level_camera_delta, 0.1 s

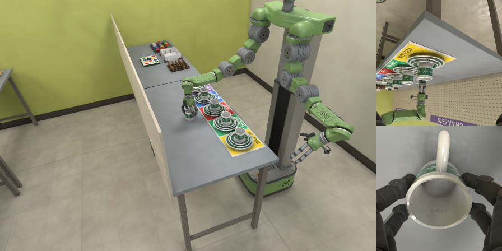R -62 1049 1507, 0 100 0, 73 0 -69, 52, tips 19 -34 146, 18 34 147, -18 33 146, -18 -35 147. L 526 945 966, -56 74 36, -54 0 -84, 126, tips 19 101 127, 18 -102 129, -18 -102 128, -18 102 129. Base. Camera 1919, -4 61 79, 100 7 0

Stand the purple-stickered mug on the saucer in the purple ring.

R499493500500500500485t500516496i500478494m500479494r500523494 L500500500500500500500t500500500i500500499m500500499r500501499 B500500500
